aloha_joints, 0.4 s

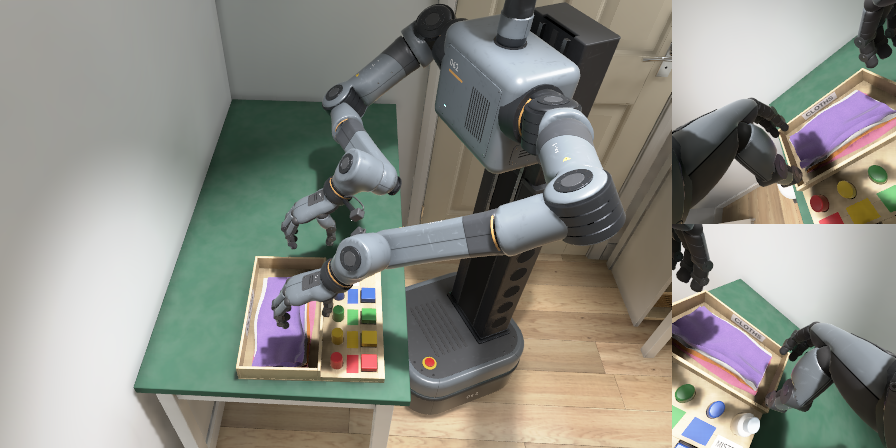R joints 55 16 -66 100 20 -107 99, 528 74 174, -1 1 -100, 93 -37 -1, 63, tips 16 7 123, 27 86 124, 6 87 124, -16 87 121. L joints 90 82 -115 114 57 -24 51, 599 250 174, 1 0 -100, -93 38 -1, 61, tips 16 -8 124, 27 -86 125, 6 -86 125, -16 -86 121. Torso joints 708. Base. Camera 758 835 1051, -25 -65 -72, -93 36 0
[1.574, 1.433, -2.000, 1.989, 1.000, -0.415, 0.897, 0.64, 0.016, -0.008, 0.124, 0.027, -0.086, 0.125, 0.006, -0.086, 0.125, -0.016, -0.086, 0.121, 0.953, 0.271, -1.159, 1.742, 0.355, -1.870, 1.736, 0.66, 0.016, 0.007, 0.123, 0.027, 0.086, 0.124, 0.006, 0.087, 0.124, -0.016, 0.087, 0.121, 0.708, 0.000, 0.000, 0.000]

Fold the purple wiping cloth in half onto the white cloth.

[1.597, 1.463, -2.005, 2.016, 1.034, -0.427, 0.864, 0.83, 0.016, 0.002, 0.124, 0.028, -0.095, 0.125, 0.006, -0.094, 0.125, -0.017, -0.095, 0.121, 0.955, 0.266, -1.150, 1.764, 0.357, -1.900, 1.737, 0.83, 0.016, -0.001, 0.123, 0.028, 0.094, 0.124, 0.006, 0.094, 0.124, -0.017, 0.094, 0.121, 0.707, 0.000, 0.000, 0.000]
